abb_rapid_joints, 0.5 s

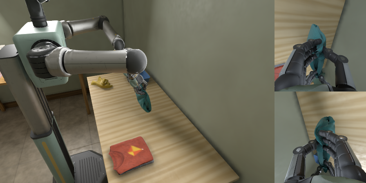R joints 93 27 -107 111 -67 -31 -7, 563 -67 281, 47 6 -88, -88 3 -47, 1, tips 0 -7 143, 23 5 144, 0 12 146, -23 6 144. L joints 95 24 -110 111 -65 -30 -5, 561 72 279, 47 -7 -88, 88 4 47, 5, tips 0 9 143, 23 -5 145, 0 -13 147, -23 -7 145. Torso joints 919. Base. Camera 214 -897 897, 29 77 -57, 94 -34 0
T_ROB_R: MoveAbsJ [92.9,26.7,-106.9,111.5,-66.8,-31.1,-7.5], vmax, fine, tool0;
T_ROB_R: g_MoveTo 1.2;
T_ROB_R: Set_thumb [0.0,-7.3,142.5];
T_ROB_R: Set_index [23.0,5.0,144.5];
T_ROB_R: Set_middle [0.0,11.6,146.4];
T_ROB_R: Set_ring [-23.0,5.6,144.5];
T_ROB_L: MoveAbsJ [95.2,24.3,-110.0,111.2,-65.2,-30.2,-4.9], vmax, fine, tool0;
T_ROB_L: g_MoveTo 4.8;
T_ROB_L: Set_thumb [0.0,9.5,143.1];
T_ROB_L: Set_index [23.0,-5.1,144.6];
T_ROB_L: Set_middle [0.0,-13.0,146.8];
T_ROB_L: Set_ring [-23.0,-7.1,145.4];
Set_torso [918.9];
Set_base [0.0,0.0,0.0];

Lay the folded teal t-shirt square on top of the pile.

T_ROB_R: g_MoveTo 0.0;
T_ROB_R: Set_thumb [0.0,-0.4,139.4];
T_ROB_R: Set_index [23.0,4.0,143.7];
T_ROB_R: Set_middle [0.0,3.6,143.4];
T_ROB_R: Set_ring [-23.0,3.9,143.8];
T_ROB_L: g_MoveTo 0.0;
T_ROB_L: Set_thumb [0.0,0.7,139.1];
T_ROB_L: Set_index [23.0,-4.0,143.9];
T_ROB_L: Set_middle [0.0,-4.1,143.8];
T_ROB_L: Set_ring [-23.0,-4.0,144.3];
Set_base [-13.5,-118.7,0.2];
